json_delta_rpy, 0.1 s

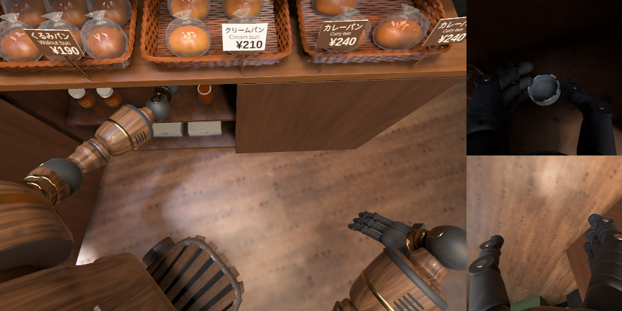R 580 -231 547, -1 2 -100, 1 100 2, 122, tips 0 -71 146, 23 69 147, 0 69 147, -23 69 147. L 538 647 442, 65 65 -39, 60 -76 -26, 37, tips 0 30 145, 23 -24 146, 0 -24 146, -23 -28 147. Camera 311 55 1254, 19 21 -96, 74 -68 0

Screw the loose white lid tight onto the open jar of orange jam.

{"right": {"position": {"x": 2.9, "y": 11.4, "z": -3.4}, "rotation": {"roll": 3.1, "pitch": 0.9, "yaw": -0.8}, "grip": 0.83, "thumb": {"thumb_x": 0.0, "thumb_y": 2.0, "thumb_z": -0.5}, "index": {"index_x": 0.0, "index_y": -3.7, "index_z": -0.6}, "middle": {"middle_x": 0.0, "middle_y": -3.7, "middle_z": -0.6}, "ring": {"ring_x": 0.0, "ring_y": -3.7, "ring_z": -0.6}}, "left": {"position": {"x": -10.5, "y": -19.2, "z": 0.0}, "rotation": {"roll": -2.3, "pitch": -1.4, "yaw": -2.7}, "grip": 0.28}}
